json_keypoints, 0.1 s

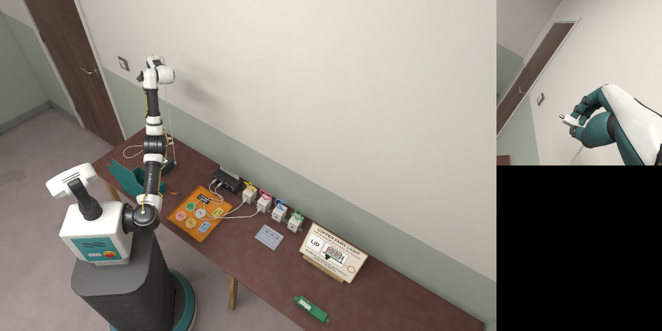R 686 -177 762, 56 25 -79, 74 28 62, 6, tips 15 36 125, 24 58 126, 6 55 125, -10 43 56, -22 42 51. Base. Camera -676 -497 1617, 65 -9 -76, -8 -100 4
{"arm": {"points": [618.2, -207.2, 856.7, 676.4, -180.5, 754.3, 695.1, -173.3, 770.1], "thumb": [15.1, 36.1, 124.7], "index": [23.6, 57.9, 125.6], "middle": [5.7, 55.4, 124.7], "ring": [-10.0, 43.1, 55.7], "little": [-21.9, 41.6, 50.9]}, "base": [0.0, 0.0, 0.000]}

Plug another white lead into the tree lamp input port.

{"arm": {"points": [618.3, -207.7, 848.3, 678.3, -180.2, 747.6, 693.0, -174.5, 759.9], "thumb": [18.5, 63.7, 112.5], "index": [21.0, 44.1, 120.0], "middle": [5.2, 44.5, 119.1], "ring": [-10.1, 43.4, 55.6], "little": [-21.2, 40.8, 51.6]}, "base": [0.1, 0.2, 0.000]}
